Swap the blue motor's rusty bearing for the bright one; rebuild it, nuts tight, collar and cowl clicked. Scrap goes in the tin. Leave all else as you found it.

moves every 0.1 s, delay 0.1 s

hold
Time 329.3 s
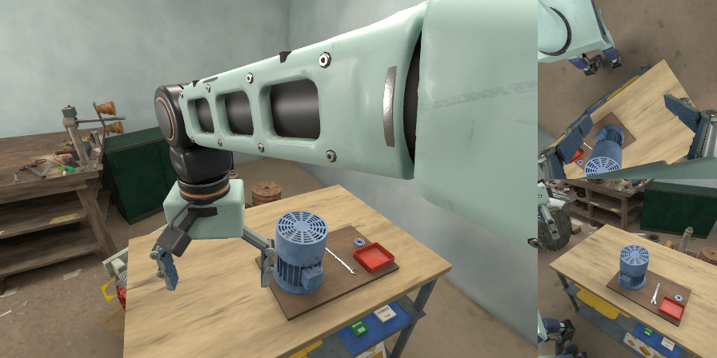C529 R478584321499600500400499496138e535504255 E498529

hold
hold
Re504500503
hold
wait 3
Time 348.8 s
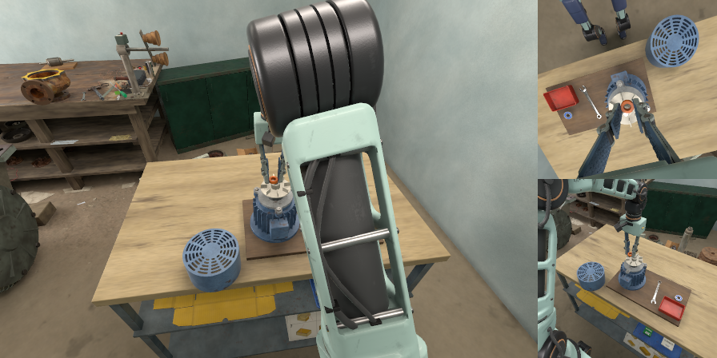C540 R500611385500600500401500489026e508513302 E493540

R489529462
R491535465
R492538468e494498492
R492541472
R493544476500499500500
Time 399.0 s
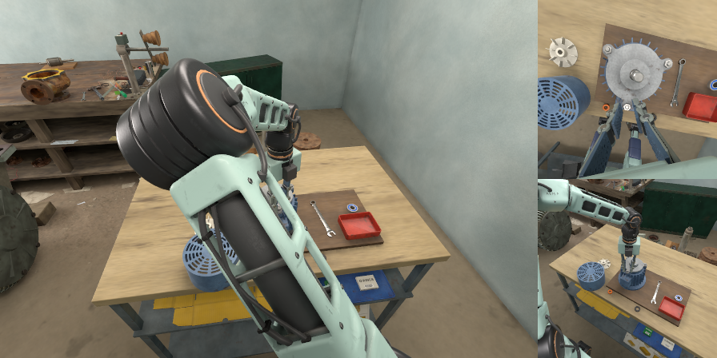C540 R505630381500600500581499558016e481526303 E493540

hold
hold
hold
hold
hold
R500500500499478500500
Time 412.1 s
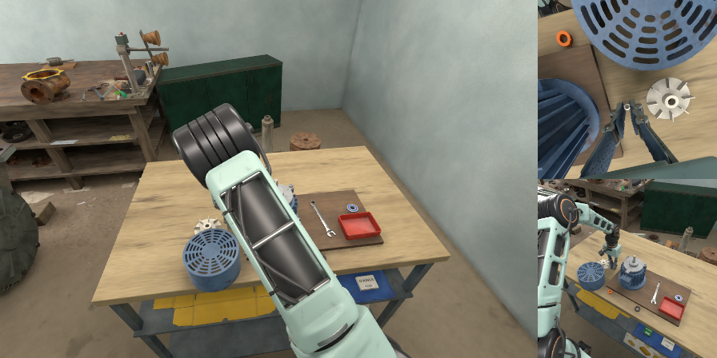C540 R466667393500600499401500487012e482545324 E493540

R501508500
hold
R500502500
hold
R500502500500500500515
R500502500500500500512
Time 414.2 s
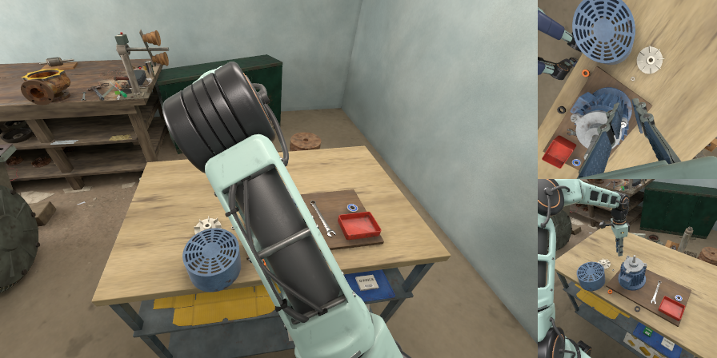C540 R480622397500600501424499565024e488528313 E493540

R545474513500544500500
R549482514500544500500
R550494514500544500500
R548505513500543499500
R541518511500540499500
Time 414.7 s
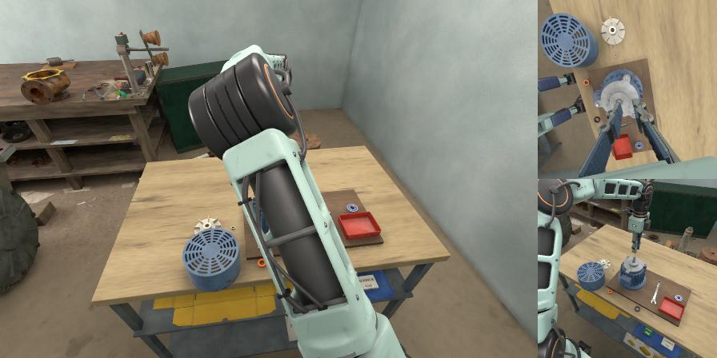C540 R505612404500600500497500600024e494530319 E493540

R529527508500534499500e498517516
R515526504501521500500e495514511
R505518502501508500500e496507504
R501509500
R500503500500500499500
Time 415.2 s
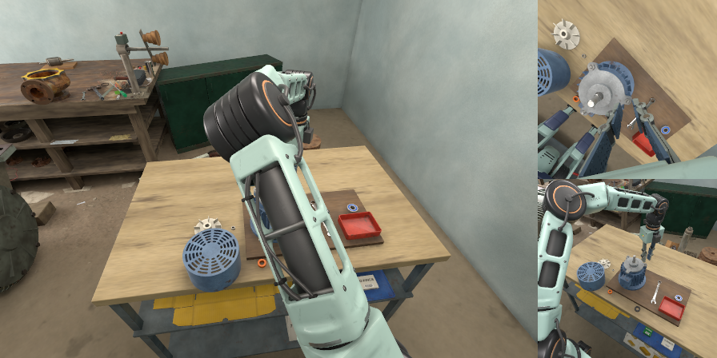C540 R516623407499600500538500593024e493536325 E493540

hold
hold
hold
R500509500
R500518499
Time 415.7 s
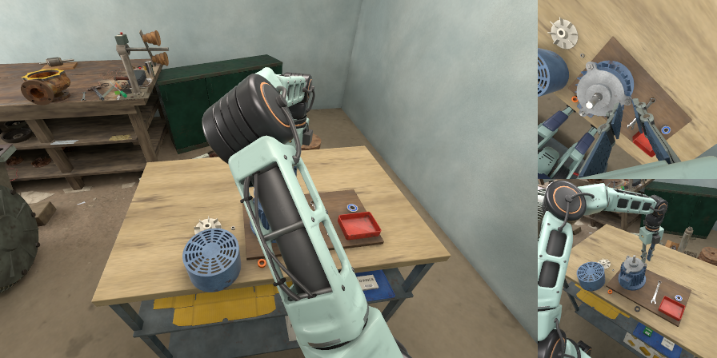C540 R516624407500600500538500593024e493536325 E493540

R501519499
R500514500
R500507500
hold
R500501500500500500476
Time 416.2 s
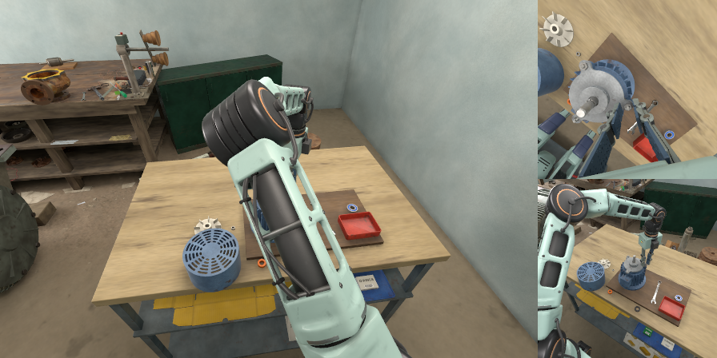C540 R516631407500600500538500593024e492538326 E493540

hold
hold
hold
R500500499
hold
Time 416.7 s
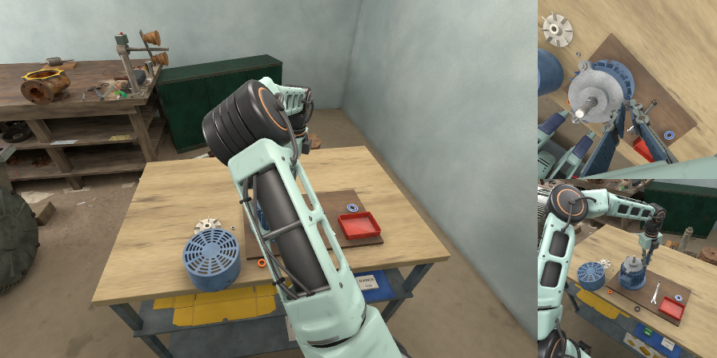C540 R516631407500600500538500593012e492538326 E493540

hold
hold
R500500499500477500500
R500500499500454500500
R500500499499445501500
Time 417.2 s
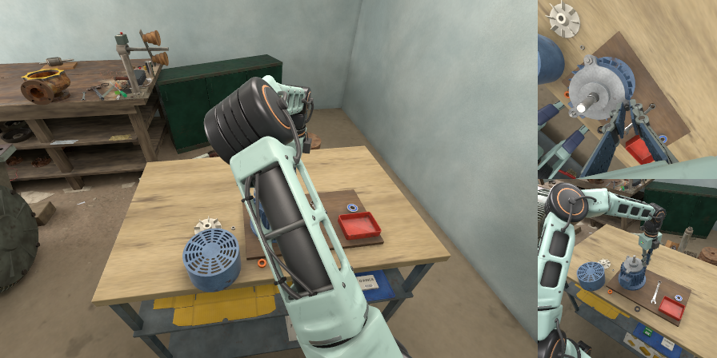C540 R516631407501600501506499600012e495536325 E493540

R500500499499445501500e513493501
R500500499499444501500
R500500499499445500500
R500501499499445500500
R500501499499445501500
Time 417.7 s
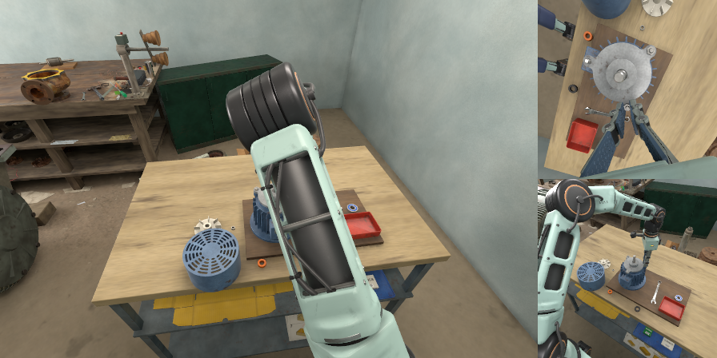C540 R516631407501600501417500555012e502532325 E493540

R500501499498445501500
R499501499498445500500
R499501499499445501500e511497501
R499501499499445501500
R499501499499446501500
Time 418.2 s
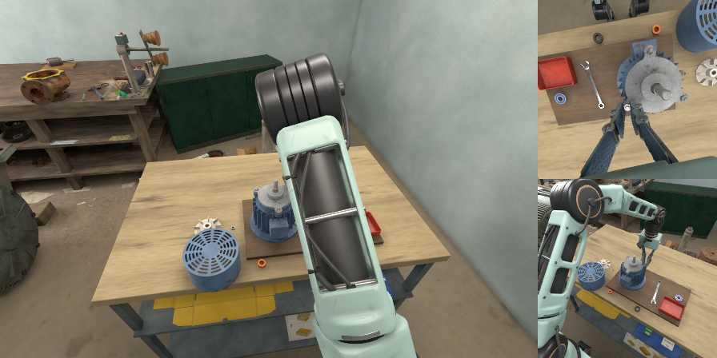C540 R516631407500600501410501457012e509529325 E493540

R499501499499445501500
R499501499499444501500
R499501499499445501500
R499501499499444501500
R499501499499445501500
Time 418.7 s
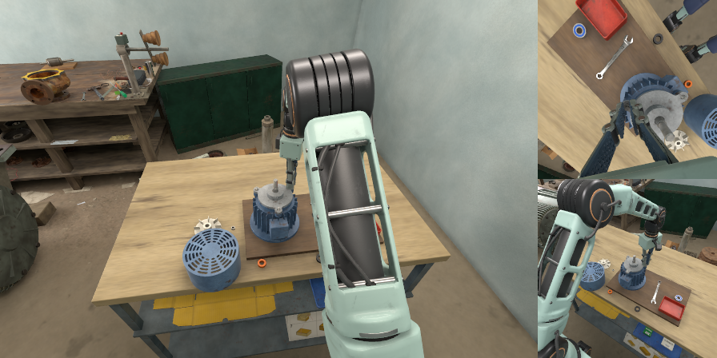C540 R516631407500600501491501400012e518527326 E493540

R498501499499445501500e511500502
R498501499499444501500
R498501499499445501500
R498501499499444501500
R498501499499445501500
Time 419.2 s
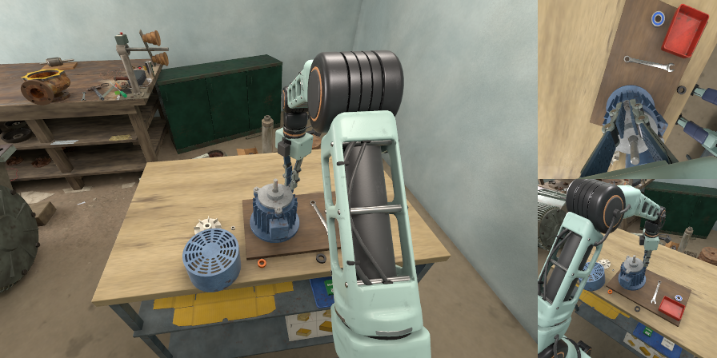C540 R516631407500600501581500441012e525527326 E493540

R498501499499448501514
R498501499499468501510
hold
hold
R500501500500504500500
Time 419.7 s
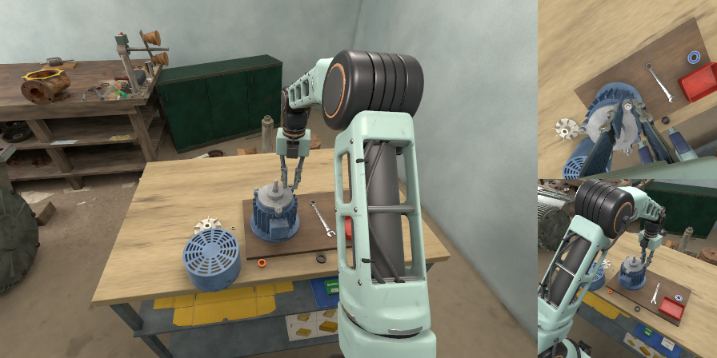C540 R516631407500600500599500487022e529527327 E493540

R500501500500522500500
R500501500500543499500
R501501501500553499500e483500499
R501501501500554499500
R500501501500554499500
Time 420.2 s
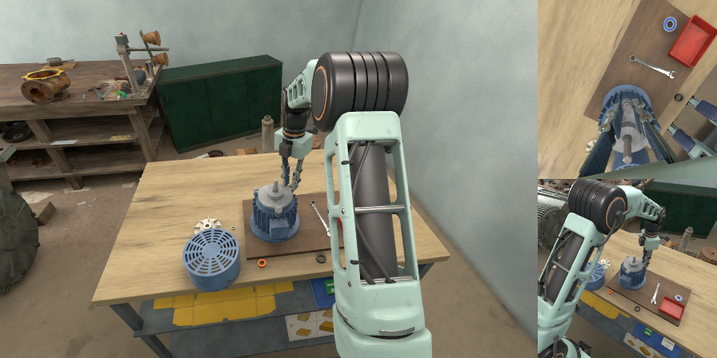C540 R516631407500600500566500425022e523527327 E493540

R501501500500555499500
R501501501501554499500
R500501500501554499500
R499501500500553500500
R499501500500553500500
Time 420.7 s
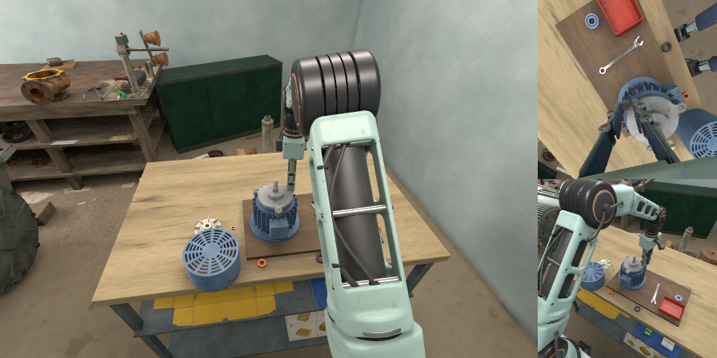C540 R516631407500600500471500404022e517528326 E493540

R500501501500554499500e483503499
R500501500500554499500
R499501501501554499500
R500501501501554499500
R500501500500554499500
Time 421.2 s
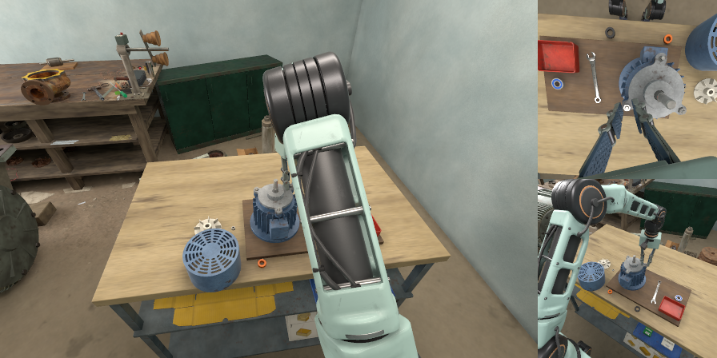C540 R516631407500600500404500473022e509529326 E493540

R500501500500554500500
R500500500500553500500e484506500
R501500500500554499500
R500500501500553499500
R500500501501554499500
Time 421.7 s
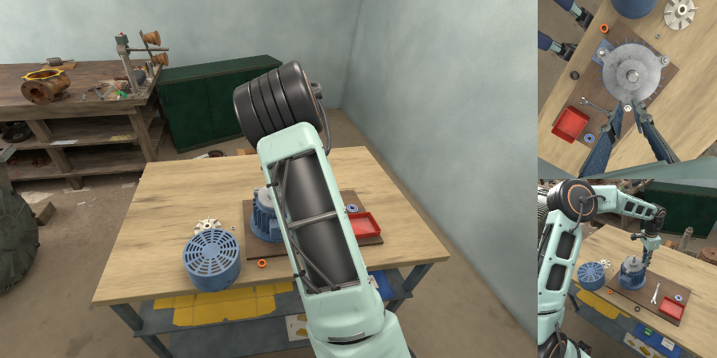C540 R516631407500600500425500567022e501533326 E493540

R500500500501554499500
R500500499501553499500
R501500500501553500500
R500500500500555500500e485512501
R500500500500554500500
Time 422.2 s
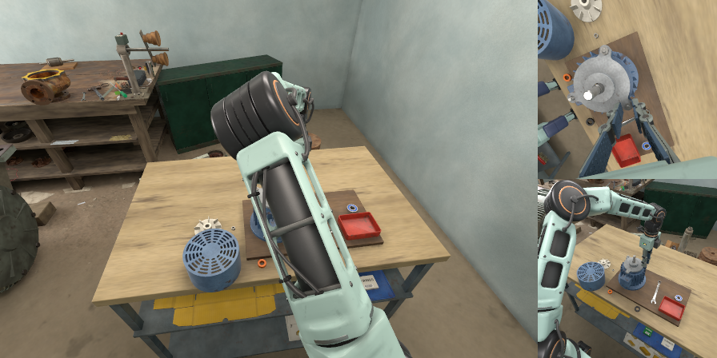C540 R516631407500600500517500599022e494537326 E493540

R499500501500550499500
R500500500500531499500
hold
hold
R500500500500500500478
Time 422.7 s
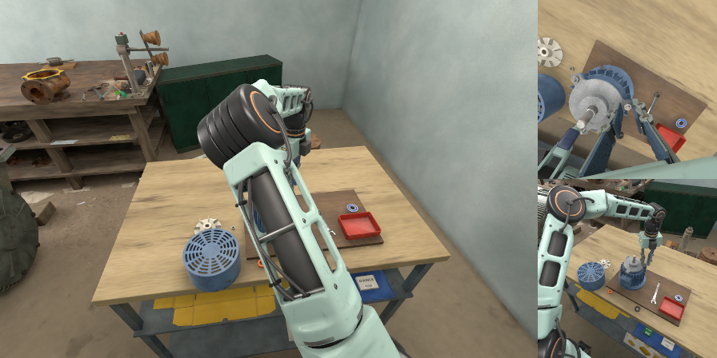C540 R516631407500600500561500579022e491540326 E493540

hold
hold
hold
hold
hold
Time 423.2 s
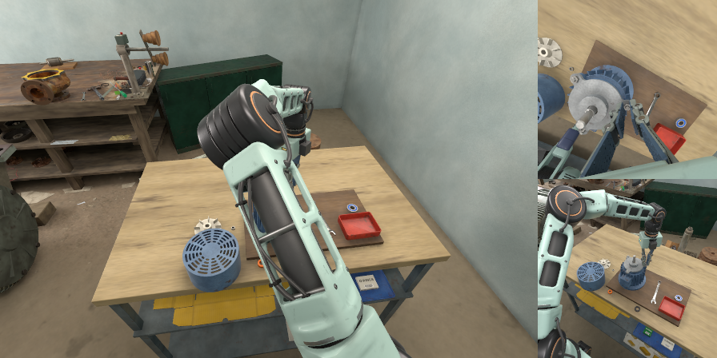C540 R516631407501600500561500579012e490540326 E493540

R500499499500496501500
R500500499500477501500
R500500499500457501500
R500500499499448501500
R500500499499446501500e511492500
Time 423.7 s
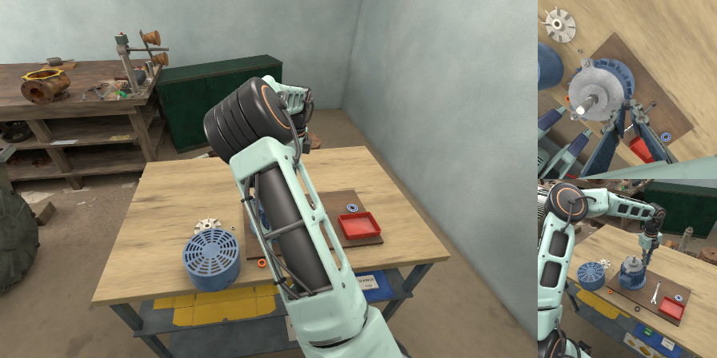C540 R516631407500600500514500599012e495536326 E493540

R499500499499445501500
R499500499499446500500
R499500499499447500500
R499500499499446501500
R500500499499447501500
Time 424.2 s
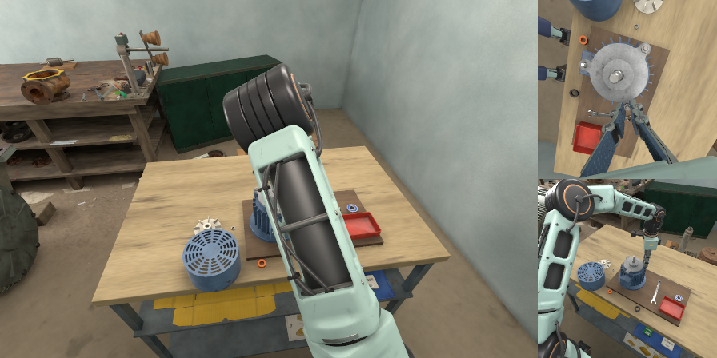C540 R516631407501600501423500564012e501532325 E493540

R499500499498446501500
R499500499498446501500e513497501
R499500499499446501500
R499500499499446501500
R499501499499446501500
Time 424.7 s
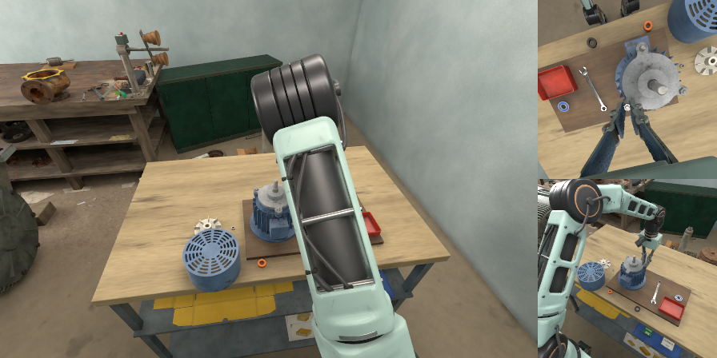C540 R516631407500600500405501469012e509529325 E493540

R499501499499446501500
R499501499499446501500
R499501499499446501500e512498501
R499501499499446501500
R499501499499447501500
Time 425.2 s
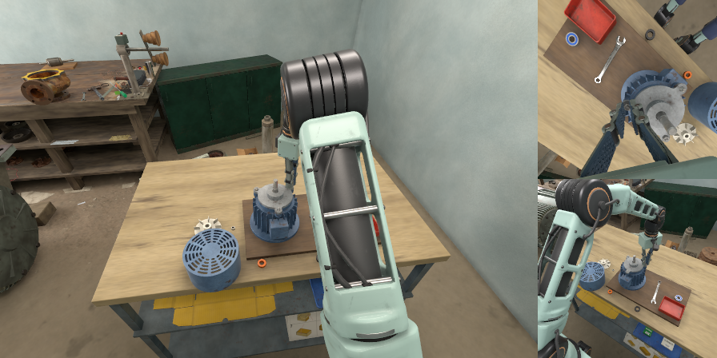C540 R516631407500600501475501403012e516527326 E493540

R499501499499446501500
R499501499499447501500
R499501499499447501500
R499501499499446501500
R499501499499446501500e511501502
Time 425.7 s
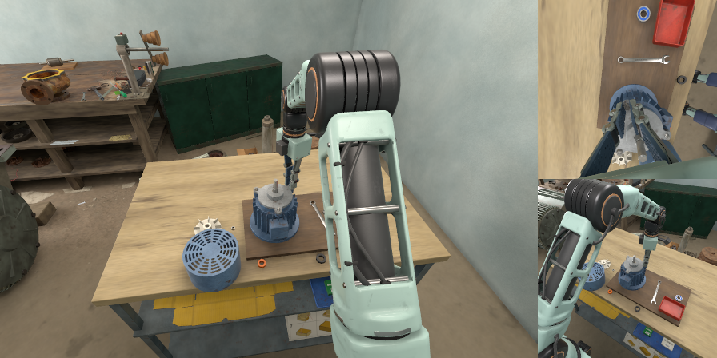C540 R516631407500600501561500421012e522527326 E493540

R499501499499446501500
R498501499499451500500
R498501499499468500500
hold
hold
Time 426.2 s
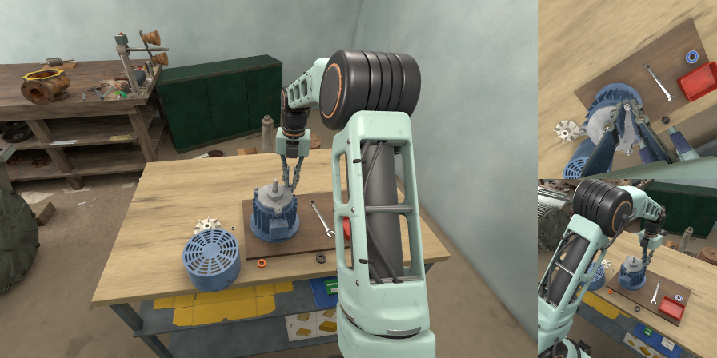C540 R516631407501600501599499487012e528527327 E493540

hold
R498501499499500501514
R498501499499500501510
hold
hold
R501500501500513500500
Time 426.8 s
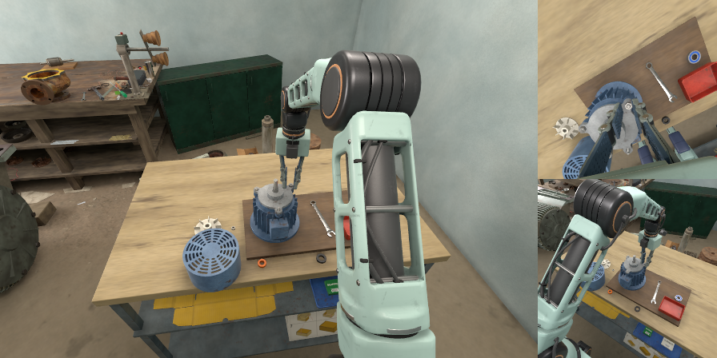C540 R516631407500600500599500488022e528527327 E493540

R501500501500534500500
R500500500501549499500
R500500500501554499500
R500500500500553499500
R501500500500554499500
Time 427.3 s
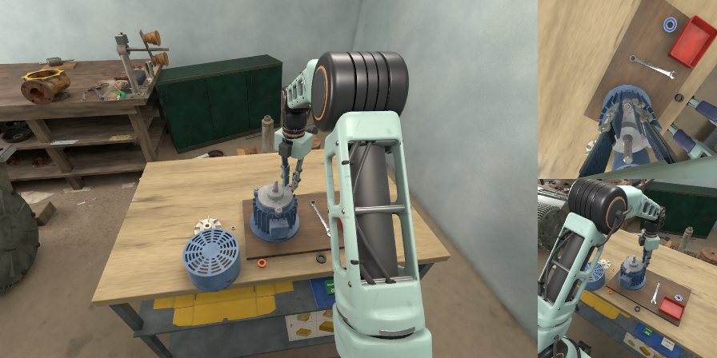C540 R516631407500600500565500424022e523527327 E493540

R501500500500554499500e484501498
R500500500501554500500
R500500500501554500500
R501500500500554499500
R500500500500554499500
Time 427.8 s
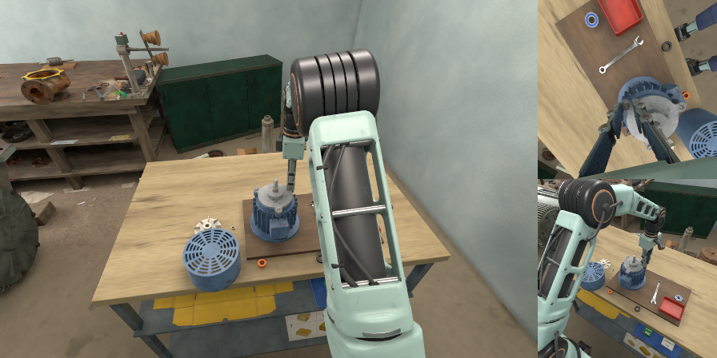C540 R516631407500600500471500404022e516528326 E493540

R499500500500554499500
R500500500500553500500e484504500
R501500500500554500500
R500500500500553499500
R500500500501553499500
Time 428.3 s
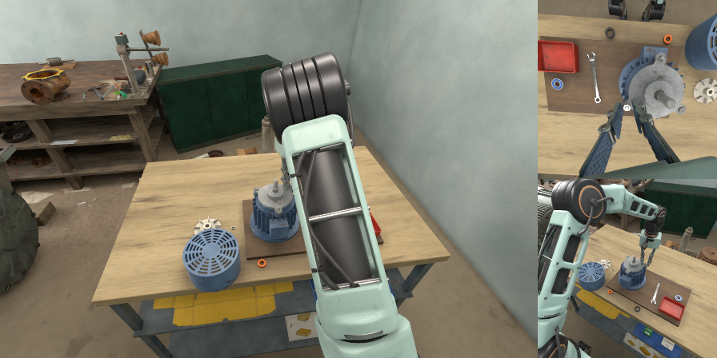C540 R516631407500600500403500474022e508530326 E493540

R500500500501553499500
R500500500500554500500
R500500500500554500500
R500500500501554499500e484508500
R500499500501554499500
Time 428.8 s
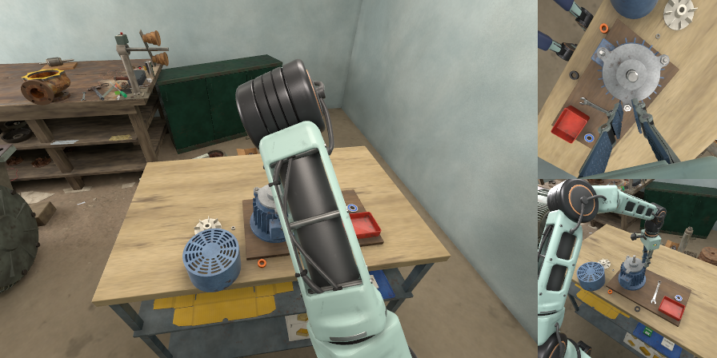C540 R516631407500600500419500559022e502532325 E493540

R500500500500554500500
R501500500500554500500
R500500500501553499500
R499500500501553499500e484510501
R500500500501554500500
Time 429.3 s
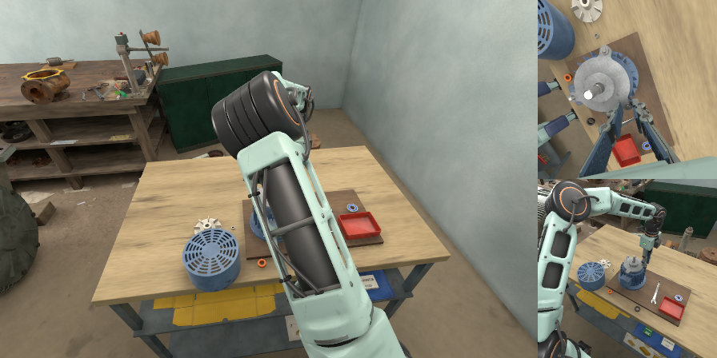C540 R516630407500600500517500599022e493537325 E493540

R501500501500542500500
R501500500500520500500
hold
hold
R499500500500500500478
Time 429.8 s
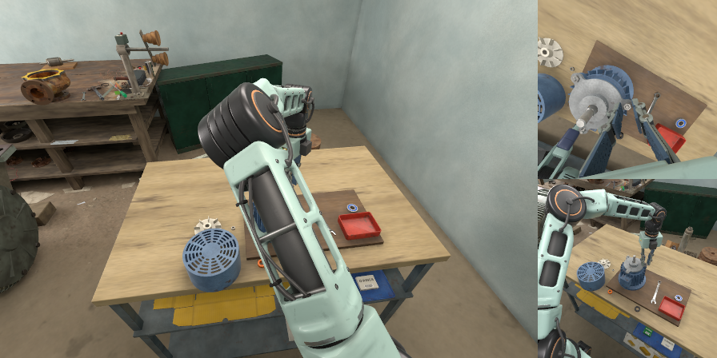C540 R516631407500600500561500579022e491539326 E493540

hold
hold
hold
hold
hold
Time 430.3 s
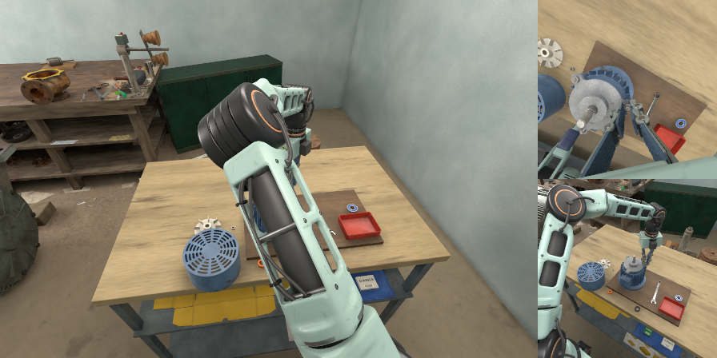C540 R516631407500600500561500579012e491539326 E493540

R500500499500488500500
R500500499499466500500
R500500499499451500500
R500500499499446500500e511492500
R500500499499446501500
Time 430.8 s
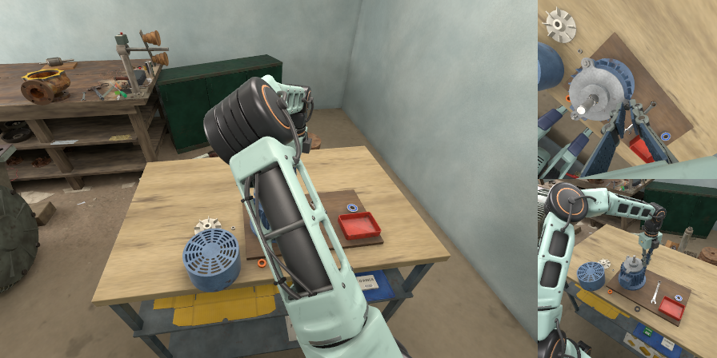C540 R516631407501600500513500599012e495536325 E493540

R500500499499446501500
R500500499499446501500
R500500499499447501500
R500501499499447501500e512496501
R499501499499446500500
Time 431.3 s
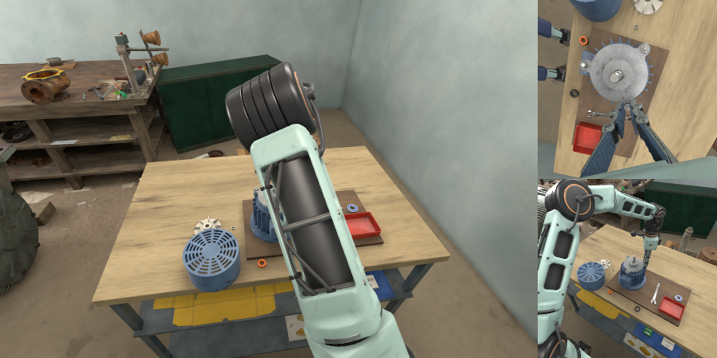C540 R516631407500600501423500564012e502531325 E493540

R499501499499447500500
R499501499498446501500
R499501499498446501500
R499501499499446501500
R499501499499446501500
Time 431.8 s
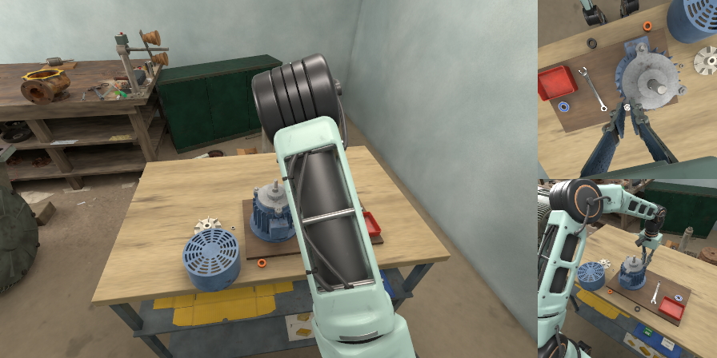C540 R516630407500600500405500469012e510529325 E493540

R499501499499447501500e511498501
R499501499499446501500
R499501499499447501500
R499501499499446501500
R499501499499446501500
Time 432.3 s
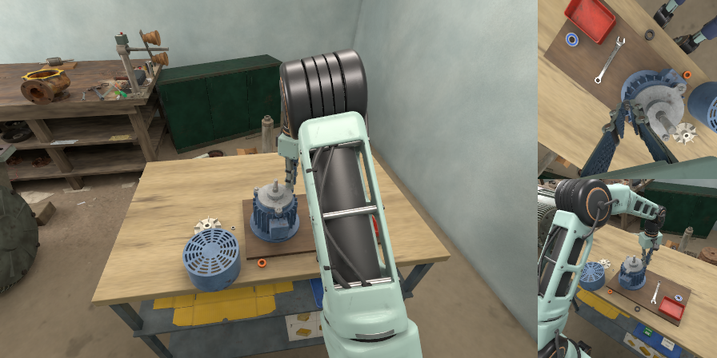C540 R516630407500600501475501403012e517527326 E493540

R499501499499446501500
R499501499499447501500
R499501499499446501500
R499501499499446501500e511500502
R498501499499446501500
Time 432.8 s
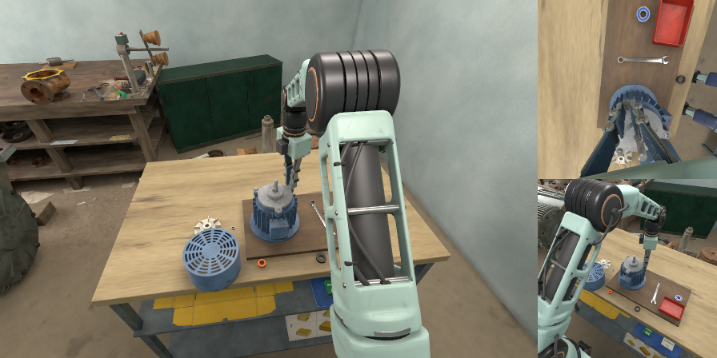C540 R516630407500600501569500427012e524527326 E493540

R498501499499446501500
R498501499499459501500
R498501499499480501500
hold
hold
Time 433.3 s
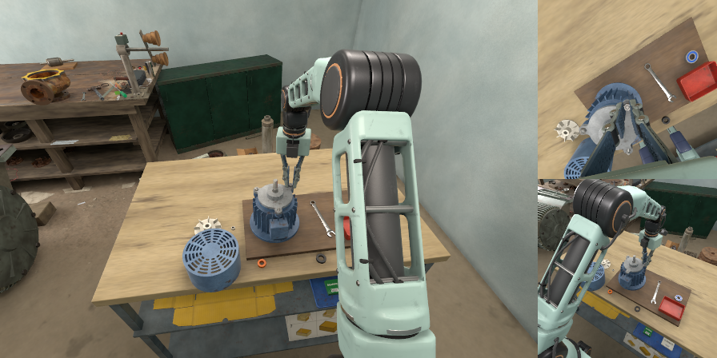C540 R516630407500600500599500487012e528527327 E493540

R498501499500500500514
R498501499500500500510
R499501500
hold
R501500500499504501500
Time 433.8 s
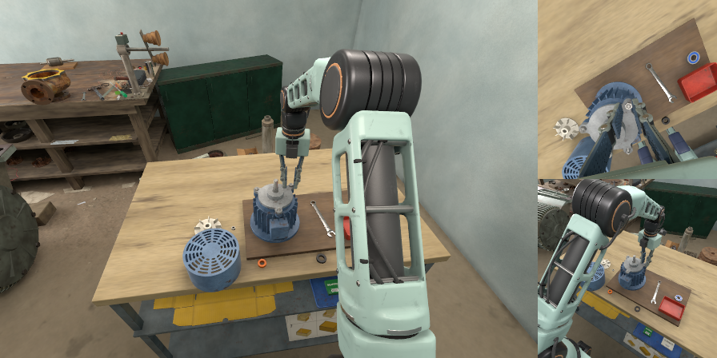C540 R516630407500600500599500488022e528527327 E493540

R500500500500523500500
R501500500500543499500
R500500500500552500500
R500500500501554500500
R500500500501554499500
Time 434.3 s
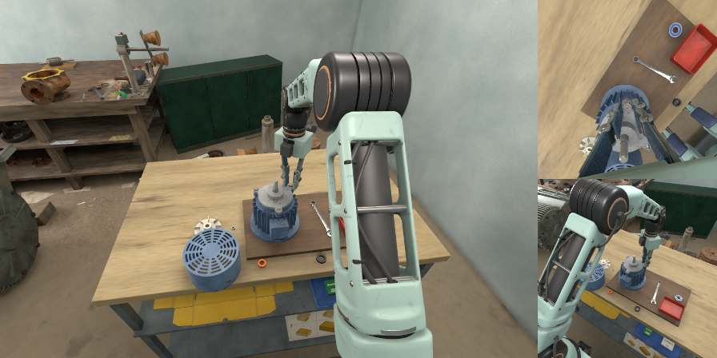C540 R516631407499600500573500432022e524527326 E493540

R499500500500554499500e483501499
R500500500500554499500
R500500500500553500500
R501500500500554500500
R500500500500553499500
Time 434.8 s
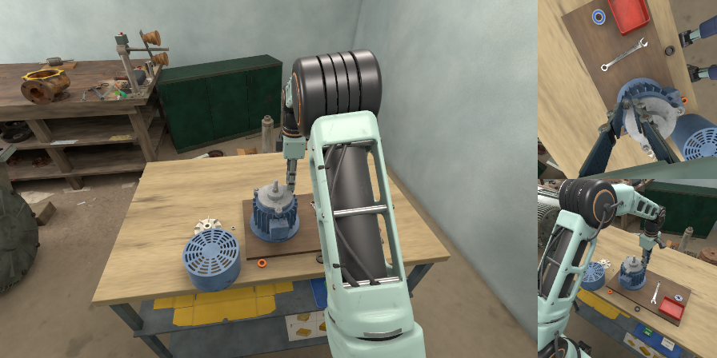C540 R516630407499600500481500402022e516528326 E493540

R500500500500553499500
R500500500500553499500e484504499
R501500500501554499500
R499500500501554499500
R500500500500554500500
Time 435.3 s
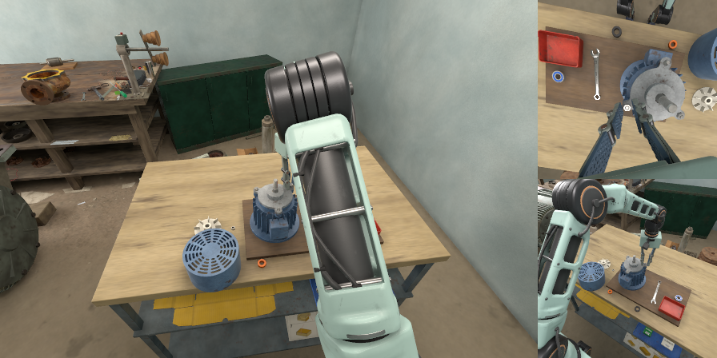C540 R516630407500600500407500463022e509529325 E493540

R500500500500554500500
R500500500501553499500
R500500500501554499500e483507499
R500500500500554500500
R500500500500554500500
